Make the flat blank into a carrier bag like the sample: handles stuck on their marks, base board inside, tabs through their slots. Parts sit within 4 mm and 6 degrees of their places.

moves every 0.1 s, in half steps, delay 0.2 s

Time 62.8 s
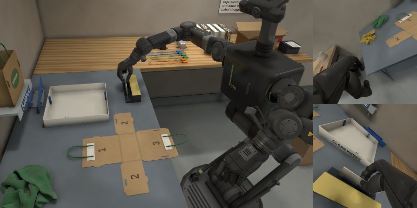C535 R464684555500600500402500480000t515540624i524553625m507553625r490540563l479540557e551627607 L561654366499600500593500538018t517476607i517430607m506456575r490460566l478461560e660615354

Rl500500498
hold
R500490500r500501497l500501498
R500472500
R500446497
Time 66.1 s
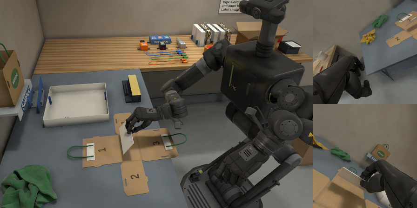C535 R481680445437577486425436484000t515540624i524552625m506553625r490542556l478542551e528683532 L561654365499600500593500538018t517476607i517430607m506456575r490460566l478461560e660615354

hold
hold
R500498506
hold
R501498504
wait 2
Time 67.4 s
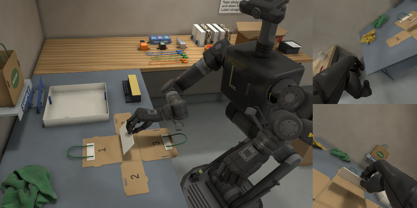C535 R481682445434574485428432484000t515540624i524552625m506553625r490542556l478542551e530684533 L561654365499600500593500538018t517476607i517430607m506456575r490460566l478461560e660615354

R517540504493500531500e521516514
R513538502495500521500
R506532503
R501520501499500501500
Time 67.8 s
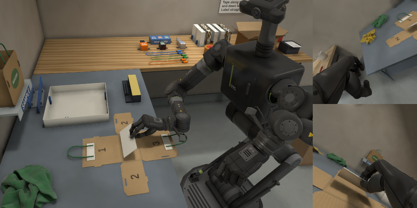C535 R484689446420557482444418488000t515540624i524552625m506553625r490542556l478542551e535689537 L561654365499600500593500538018t517476607i517430607m506456575r490460566l478461560e660615354

hold
hold
R500498503
hold
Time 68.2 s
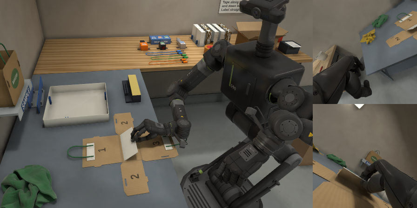C535 R485694446418553481448415490000t515540624i524552625m506553625r490542556l478542551e537690537 L561654365499600500593500538018t517476607i517430607m506456575r490460566l478461560e660615354

Rt501505498i499497499m500498499
Rt500499500i500499500m500499500
Ri500501500m500501500
Rt500499500i500502500m500502500
Rt500499500i500503500m500503500
Rt500497500i500503500m500503500
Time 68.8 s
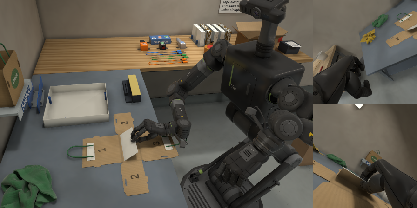C535 R485694446418554481447416489000t515538624i524553626m506553625r490542556l478542551e537690537 L561654365499600500593500538018t517476607i517430607m506456575r490460566l478461560e660615354

Rt500492500i500509500m500509500r500500503l500499503
Rt500489500i500512500m500511500r500499504
Rr500497504l501498506
Rt500494500m500505500r500499505l501499503
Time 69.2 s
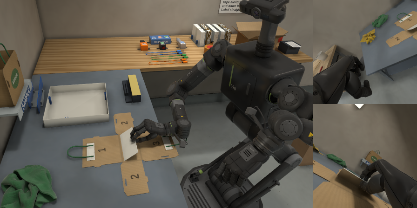C535 R485694446418554481447416489008t515535624i524557625m506558625r490542556l478541551e537690537 L561654365499600500593500538018t517476607i517430607m506456575r490460566l478461560e660615354

hold
Rr500500504l500500502
R499498501501500499500
R497496503503498492500r500500502
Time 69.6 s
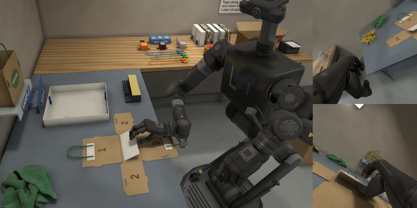C535 R485694446418554481447416489027t515526624i524567626m506567625r490541562l479540556e537690537 L561654365499600500593500538018t517476607i517430607m506456575r490460566l478461560e660615354

R497496503505498485500r500500502l500500502
R499498501505498482500
R501502501505500479500
R501502501505500476500
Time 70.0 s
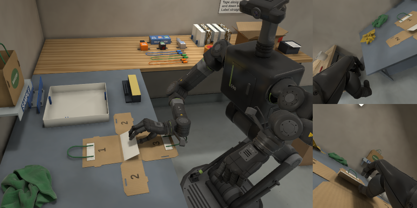C535 R485693446421558482443419487027t515525624i524567626m506567625r490540565l478540558e536690538 L561654365499600500593500538018t517476607i517430607m506456575r490460566l478461560e660615354

R499502501504500478500
R496504501505500479500e490492492
R500504503505500482500
R506502503504500483500
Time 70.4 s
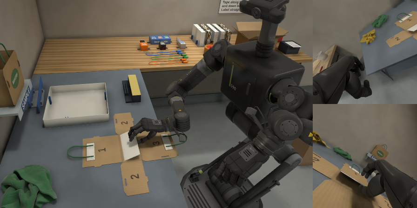C535 R485695446431570484432429484027t515525624i524567626m506567625r490540566l478540559e535689537 L561654365499600500593500538018t517476607i517430607m506456575r490460566l478461560e660615354

R511500503504500483500
R515500505504500483500
R513498505504500483500
R506496503505500482500t500501500
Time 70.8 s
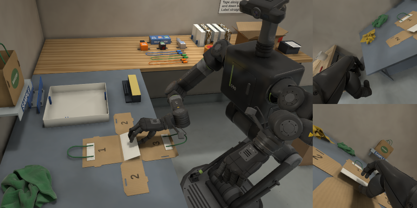C535 R486696446440579486423438482027t515525624i524567626m506567625r490540566l478540559e534688536 L561654365499600500593500538018t517476607i517430607m506456575r490460566l478461560e660615354

R499490501504500478500
R494486500506500473500
R493486501507500472500e480484478
R496490501505500476500e483484481
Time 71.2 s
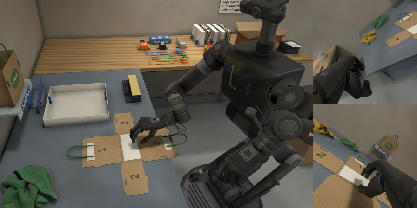C535 R488696447451586489416450480027t515526624i524567626m506567625r490540566l478540559e534688534 L561654365499600500593500538018t517476607i517430607m506456575r490460566l478461560e660615354

R496492501502500485500
R499496501502500493500
hold
hold
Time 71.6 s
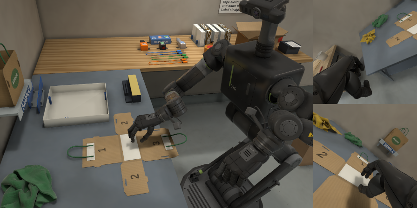C535 R488694446466594492409465479026t515526624i524567626m506567625r490540566l478540559e531685531 L561654365499600500593500538018t517476607i517430607m506456575r490460566l478461560e660615354

hold
Rt500496501i499506501m500496498
Rt499485502i497518502m499484486
Rt500472501i494530501m499479470
Rt500468498i495530498m500482459
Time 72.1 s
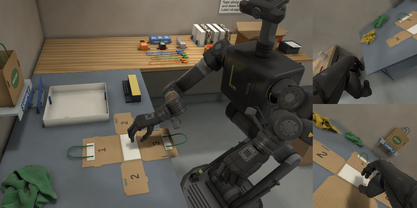C535 R488694447466594492409465479029t515524625i524570626m506565624r490540566l478540559e531685530 L561654365499600500593500538018t517476607i517430607m506456575r490460566l478461560e660615354

Rt501475497i494520496m501492465
Ri496509497m501497483
Rm501499493
Rm500500496
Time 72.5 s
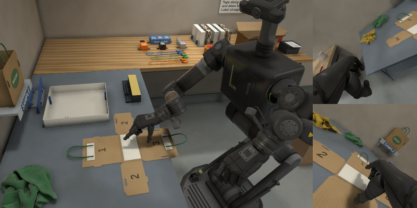C535 R488694447466594492409465479068t515490624i517603625m506544579r490540566l478540559e531685530 L561654365499600500593500538018t517476607i517430607m506456575r490460566l478461560e660615354

R499496501t500506501i500497501 L497498506499502499500
R491488502t500512501i500492501 L484504518499510499500
R481480503499500499500t500515500i500489501 L469512531499520499500
R469476504499500496500t500513495i500488499 L454518547496530498500
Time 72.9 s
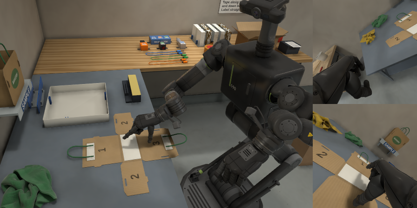C535 R488693447466594492409465479068t515491624i515604624m506543574r490540566l478540559e530685530 L561654366500600500593500537018t517476607i517430607m506456575r490460566l478461560e659616354

R460476504500500494500t500512489i500488491 L443522557493536498500
R450472505499500493500t500512484i500486485 L437522565493540498500
R442472507499500490500t501510487i501488484 L437522568493540498500
R434476508499498487500t501512492i501490490 L440522565493540501500
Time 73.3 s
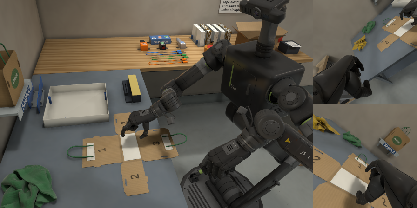C535 R481689447469595492408468479040t516509617i515586621m506544574r490540566l478540559e528682529 L551658375501600497599500516018t517476607i517430607m506456575r490460566l478461560e642641350

R430484507501498483500t500506498i500499500 L440524565493542501500
R429490508499500482500t500504499i500497499m500500499r500500499l501500500e472462487 L442524564494540503500
R426492508500500479500t500499499m500500501r499500500 L440522565494540503500
R426494508500500479500t500502499i500499498 L442522564494540503500
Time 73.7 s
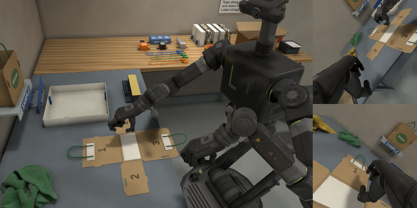C535 R468686448479597492405478478024t517521607i516576609m506544574r490540566l478540559e523677528 L539663388499600492599500487018t517476607i517430607m506456575r490460566l478461560e623652352

R426496508498500480500i500496500m500500501 L442522567494540503500
R426500508499500482500 L443524565494540503500
R427504509499500482500t500499500i500498499m500500499r500500499 L442522564496540504500
R429508508499500482500t500500501i500499500r501500500 L442524564496542504500
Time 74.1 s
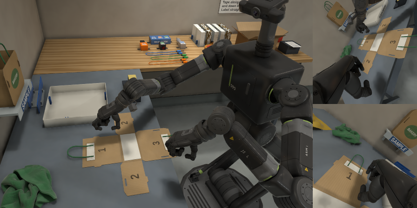C535 R453685449494599492403492478021t516522606i517573608m506543575r490540566l479540559e518668523 L526669400496599489592500460018t517476607i517430607m506456575r490460566l478461560e608658357

R432512508499500484500t501500500i500498499 L443522562496540504500
R439522507498500489500t501503499i501495499m500500498r500500498l500500499 L443524562496540504500
R447530505499500493500t500501500i500499500m500500501r499500500l500499500 L442522564497540506500
R459534505500500494500i500501501m500500501 L442522564497540506500
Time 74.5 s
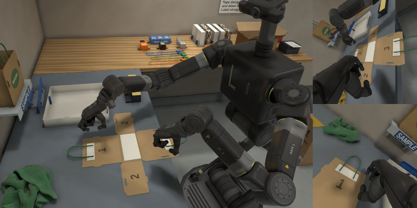C535 R439688450507599492403505478019t517523606i517570607m506543574r490540566l479540559e514658516 L514674413490599488577499436018t517476607i517430607m506456575r490460566l478461560e595661364

R466528504r500500501l500500501 L443522562495540507500
R477524505500502500500 L443522560495540507500
R484520503 L443524562498540507500
R494512503 L440526562498540507500
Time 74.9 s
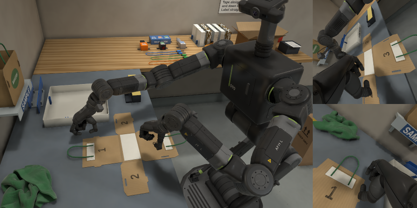C535 R431695451511599492403509478018t517524607i517570608m506543574r490540566l478539559e513650508 L501679425484598488556499417018t517476607i517430607m506456575r490460566l478461560e583662373

L442532564498538507500
L440544562500532506500
R503496503 L445556558498524504500
L460554545500514503500
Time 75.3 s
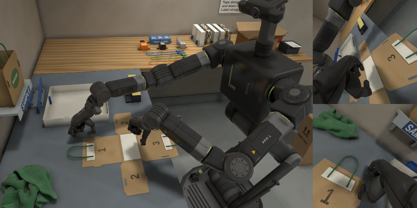C535 R429697451511599492403509478018t517524607i517570608m506543574r490540566l478539560e513648505 L489685438477597493531500405018t517476607i517430607m506456575r490460566l478461560e571662384

L475542529
L490522512
L498506504
hold
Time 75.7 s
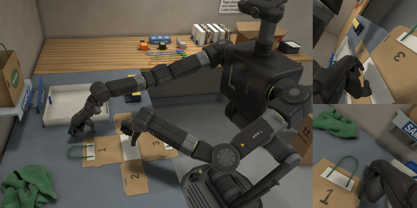C535 R429697451511599492403509478018t517524607i517570608m506543574r490540566l478539560e513648505 L481696446476597495523500403018t517476607i517430607m506456575r490460566l478461560e565663395

hold
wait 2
R507496499 L504496499
L506494500
hold
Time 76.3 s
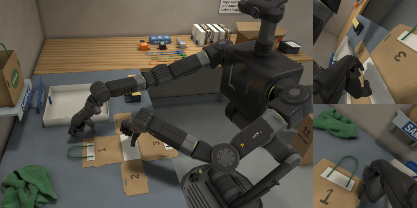C535 R429697451511599492403509478018t517524607i517570608m506543574r490540566l478539560e513648505 L480696446475597495523500403018t517476607i517430607m506456575r490460566l478461560e565663396

hold
hold
R503510500 L501514499
R504522502 L503530500499502501500
R504534502500498500500 L503542500
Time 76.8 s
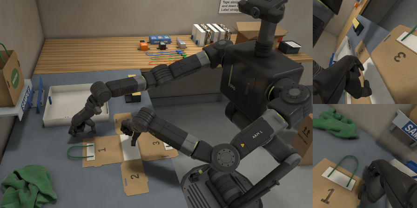C535 R429697451511599492403509478018t517524607i517570608m506543574r490540566l478539560e513648506 L481695446475597495523500403018t517476607i517430607m506456575r490460566l478461560e565663395

R503536500 L503538500
R504530499 L503532500
R504518502500500500500 L503522500
R504508502
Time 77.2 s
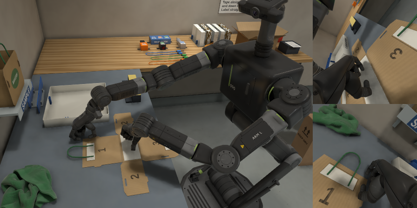C535 R429703451511599492403509477018t517524607i517570608m506543574r490540566l478539560e514649504 L481703446475597494522500403018t517476607i517430607m506456575r490460566l478461560e566666396

hold
L501508499t501501500
Lt501498499i500502500m500500499r500500499l501500499
Lt501495499i501504500m500500497r500500497l501500497
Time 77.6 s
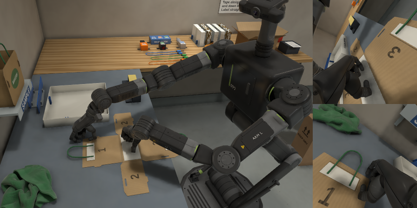C535 R429705451510599492403508477018t517524607i517570607m506543574r490540566l478539560e514648503 L481705446474597494522500402018t516476606i517430606m506456575r490460566l478461560e566667397

R507502502i499501501 Lt501494499i501505500
R513502505 L503510497m500500497r500500497
R518502505 L504510499t500499500i500501501m500500497r500500497l501500497
R520502507 L504510499t500501501i499499501m500500497
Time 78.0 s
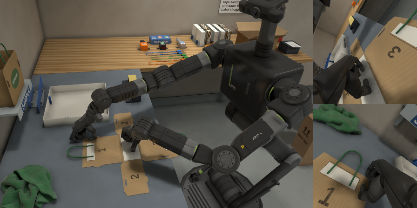C535 R430705451510599491403508477018t517524607i517570607m506543574r490540566l478539560e514649503 L481705446475597495522500402012t517472605i518434605m506456572r490460564l479461557e566667397

R515502505 Lt500503502i499498502m500500497r500500497
R510500505 Li499497502r500499498l500499499
R508496503 Lr500499500l500499500
R506492503 Lt500504501i499496502m500500501r500499501l500500501
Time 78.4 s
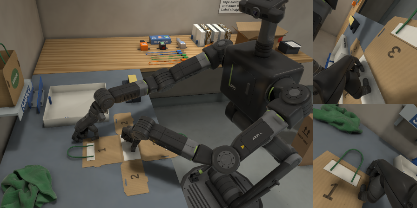C535 R432705451510599491403508477020t517524607i517572608m506543574r490540566l478539560e515654508 L481705446474597495522501403011t517471604i518435605m506456568r490460560l479461555e566667397

R506486503i500496500 Lm500500502r500500502l500500502
R506478503 Lt500504502m500500503r500500502l500501502
R507468502i500495499 Lm500500503r500500502l500500502
R510460502i501494498 Lr500500502
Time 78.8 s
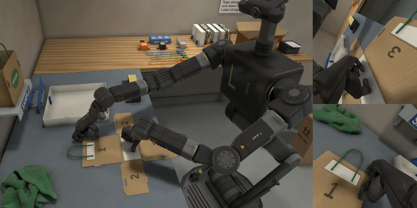C535 R433704451511599492403509477020t517523607i516573609m506543574r490540566l478539560e514655509 L481705446474597495522500402012t517472604i518434605m506456569r490459562l479460556e566667397

R513450502503500500500i501493497 Lm500500502l500500502
R520444504506500500500 Lt500503502
R528436504507498502500i501493497e489494521 Lr500500501
R537432505508498500500i501492497
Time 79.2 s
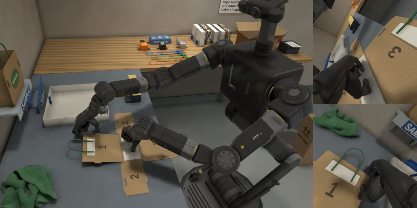C535 R434696452510599493403509478020t517523607i516573609m506543574r490540566l478539560e514655511 L481705446475597494522500402013t517473604i518434605m506456572r490459564l478460558e566667397

R546432506511498501500
R555434507511500501500i501492497
R563440510510500502500
R564440514i499502501
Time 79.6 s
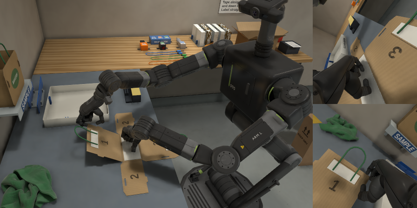C535 R441682453509600499403508477017t517523607i517568607m506543574r490540566l478539560e512653515 L481705447475597494522500402013t517473605i518434605m506456572r490460565l478461558e566667397

R567450517i499504502 Lm500500501
R569458516500500500500i499504502
R564468514
R559476514
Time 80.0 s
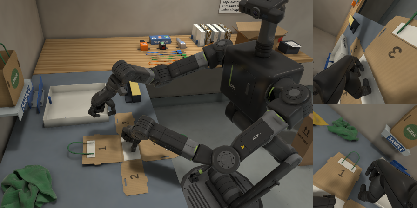C535 R453672456507600502403507478018t517524607i517568607m506543574r490540566l478539560e512656520 L481705446475597494522500402013t517473605i518433605m506456573r490460565l478461558e566667397

R552484512
R548488508
R541492503
R531496501
